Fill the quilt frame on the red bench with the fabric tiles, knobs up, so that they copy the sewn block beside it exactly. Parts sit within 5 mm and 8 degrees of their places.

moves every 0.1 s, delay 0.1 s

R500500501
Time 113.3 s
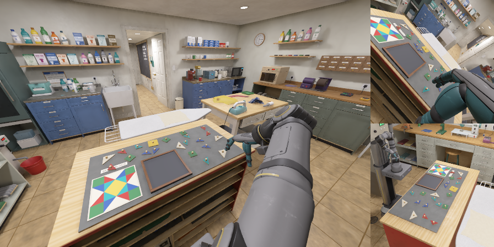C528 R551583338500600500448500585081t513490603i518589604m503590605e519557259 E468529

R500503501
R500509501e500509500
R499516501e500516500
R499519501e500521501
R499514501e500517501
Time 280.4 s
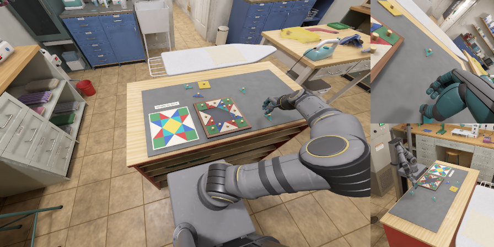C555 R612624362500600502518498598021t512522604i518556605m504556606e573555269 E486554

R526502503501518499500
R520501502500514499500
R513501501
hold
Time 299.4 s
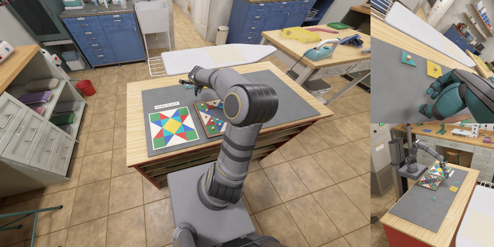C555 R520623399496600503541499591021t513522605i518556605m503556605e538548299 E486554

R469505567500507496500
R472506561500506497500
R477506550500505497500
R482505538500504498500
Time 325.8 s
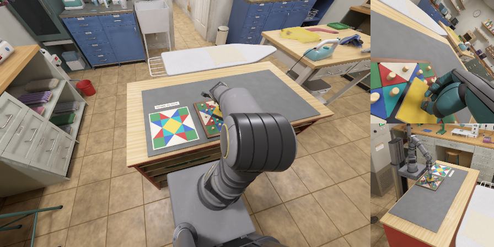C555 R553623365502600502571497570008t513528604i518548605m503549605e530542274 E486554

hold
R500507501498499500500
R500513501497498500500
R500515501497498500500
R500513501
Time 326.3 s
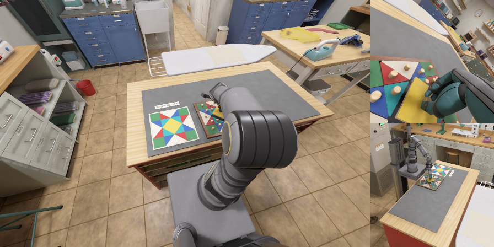C555 R553625365502600500571499571008t513528604i518548605m503549605e531542275 E486554

R500509501
R500507501
R500506501
R501505501
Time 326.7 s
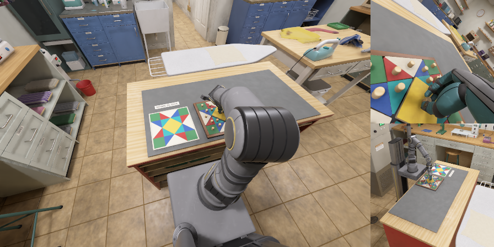C555 R553629365502600499570499571008t513528604i518548605m503549605e532542277 E486554

R501504500
hold
hold
R500500501
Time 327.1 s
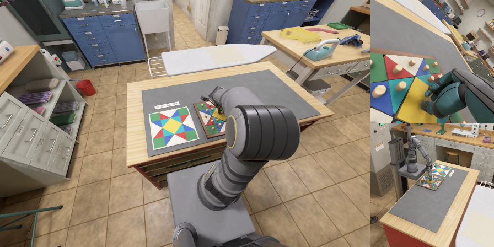C555 R553630365502600499570499571008t513528604i518548605m503549605e533542278 E486554

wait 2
R500501501
R500502500
Rt500501500
Rt500499500i500501500m500501500
Rt500498500i500502500m500502500
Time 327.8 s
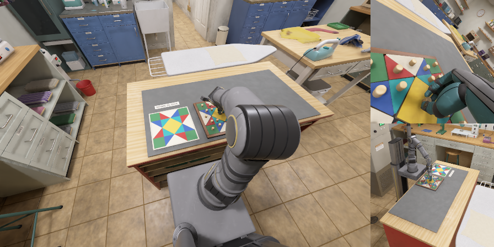C555 R553630365502600499570499571008t513528604i518548605m503549605e533542278 E486554

Rt500498500i500503500m500503500
Rt500497500i500504500m500504500
Rt500496500i500505500m500506500
Rt500497500i500504500
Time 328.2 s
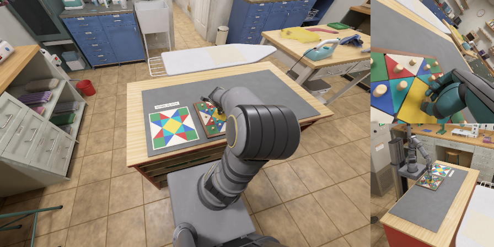C555 R553630365502600499570499571013t513526604i518551605m503552605e533542278 E486554

Ri500503500
hold
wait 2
R500493501
R501487500t500497500i500503500m500503500
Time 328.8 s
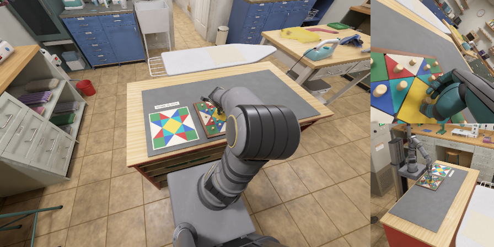C555 R553630365502600499570499571021t513523604i518556605m503556605e533542278 E486554

R502481496t500491500i500509500m500508500
R504478490t500486500i500514500m500513500
R507470480t500488500m500511500e473502468
R510461470499500500500
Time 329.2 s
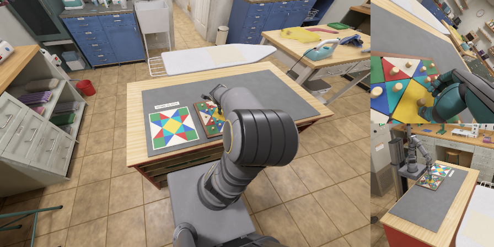C555 R554626364502600499570499571036t513516604i518564605m503564605e531542275 E486554

R513453463
R513449460
R511454464
R509463471
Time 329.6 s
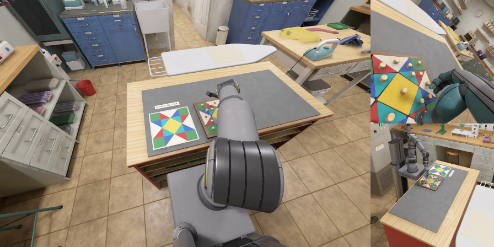C555 R557613354502600499570499571049t513508604i518570605m503570605e521544261 E486554

R506477482
R503488491
hold
hold
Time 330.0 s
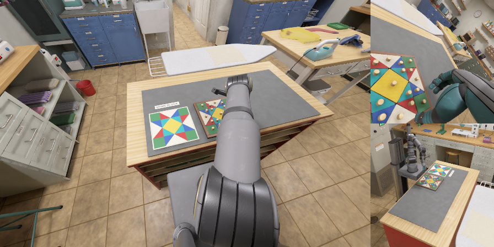C555 R559603346501600499570500571050t513508604i518570605m503570605e518546252 E486554

hold
hold
hold
hold
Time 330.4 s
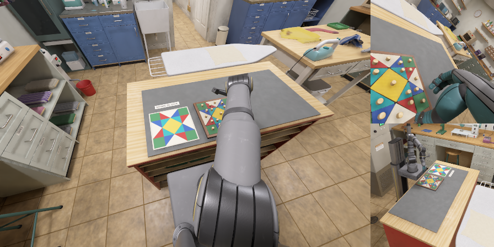C555 R559603346502600498570500571050t513508604i518570605m503570605e518546252 E486554

hold
hold
hold
hold
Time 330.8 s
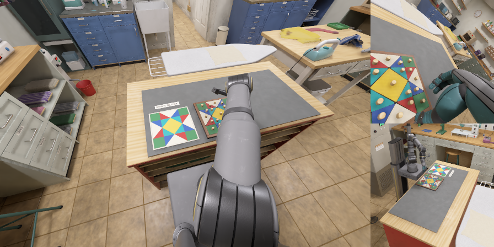C555 R559603346502600498570500571050t513508604i518570605m503570605e518546252 E486554

done
